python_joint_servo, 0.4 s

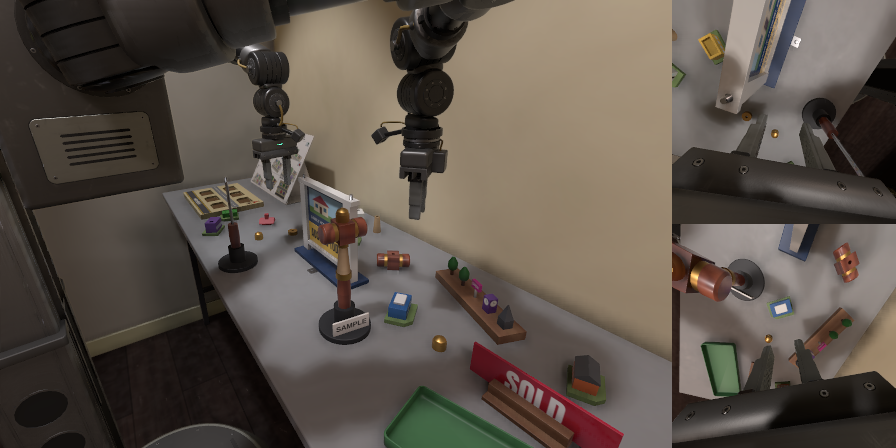R joints 105 36 -115 106 -71 6 40, 514 -273 250, 1 0 -100, 88 47 1, 30. L joints 100 22 -112 117 -70 0 96, 448 159 223, 0 0 -100, -100 -6 0, 46. Torso joints 814. Camera 15 -683 489, 55 74 -39, 80 -61 -3
right.servo_j([1.826, 0.625, -2.015, 1.849, -1.233, 0.112, 0.706])
right.gripper.move(0.030)
left.servo_j([1.739, 0.389, -1.948, 2.041, -1.226, -0.001, 1.682])
left.gripper.move(0.046)
torso.move(0.814)

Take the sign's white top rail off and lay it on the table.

right.servo_j([1.938, 0.460, -1.998, 1.940, -1.215, 0.211, 1.442])
left.servo_j([1.844, 0.175, -1.930, 1.818, -1.199, 0.184, 1.581])
torso.move(0.813)
